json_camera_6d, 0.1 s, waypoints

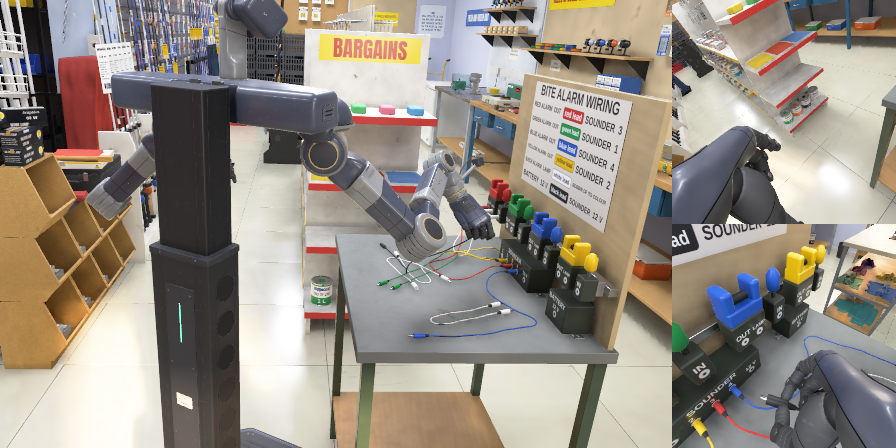R 410 35 1532, 35 71 61, 39 48 -79, 1, tips 18 35 106, 19 56 108, 7 46 62, -10 44 55, -22 42 51. L -351 -128 1759, 20 95 26, -28 31 -91, 72, tips 15 12 123, 15 -106 124, 6 -44 74, -10 -40 66, -21 -39 59. Base. Camera 661, 5 -94 -33
{"right": {"position": [0.410, 0.035, 1.532], "rotation": [0.849, -0.516, 0.111, 0.392, 0.477, -0.786], "gripper": 0.001, "thumb": [0.018, 0.035, 0.106], "index": [0.019, 0.056, 0.108], "middle": [0.007, 0.046, 0.062], "ring": [-0.010, 0.044, 0.055], "little": [-0.022, 0.042, 0.051]}, "left": {"position": [-0.351, -0.128, 1.759], "rotation": [0.938, -0.113, -0.328, -0.281, 0.306, -0.910], "gripper": 0.072, "thumb": [0.015, 0.012, 0.123], "index": [0.015, -0.106, 0.124], "middle": [0.006, -0.044, 0.074], "ring": [-0.010, -0.040, 0.066], "little": [-0.021, -0.039, 0.059]}, "base": [0.000, 0.000, 0.000]}

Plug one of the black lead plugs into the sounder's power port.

{"right": {"position": [0.435, 0.059, 1.523], "rotation": [0.879, -0.478, 0.012, 0.279, 0.493, -0.824], "gripper": 0.001, "thumb": [0.019, 0.044, 0.102], "index": [0.020, 0.047, 0.103], "middle": [0.007, 0.046, 0.062], "ring": [-0.010, 0.042, 0.056], "little": [-0.022, 0.042, 0.051]}, "left": {"position": [-0.352, -0.128, 1.759], "rotation": [0.936, -0.107, -0.336, -0.290, 0.308, -0.906], "gripper": 0.072, "thumb": [0.015, 0.012, 0.123], "index": [0.016, -0.106, 0.124], "middle": [0.006, -0.044, 0.074], "ring": [-0.010, -0.040, 0.066], "little": [-0.022, -0.038, 0.060]}, "base": [0.000, 0.000, 0.000]}
